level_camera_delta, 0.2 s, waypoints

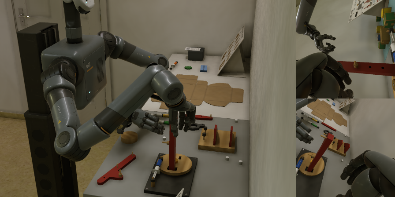R 96 606 1104, 0 100 0, 56 0 83, 30, tips 17 23 123, 26 70 125, 6 70 124, -13 40 67. L 40 750 1360, 91 38 -18, -4 51 86, 8, tips 17 -36 121, 25 -62 124, 6 -60 123, -13 -40 66. Base. Camera 907, -1 41 91, 100 1 0

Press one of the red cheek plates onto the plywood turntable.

R500500500t500500500i500500500r500500500 L542502522485485523509t500506502i500498501m500496501r500500500 B500500500
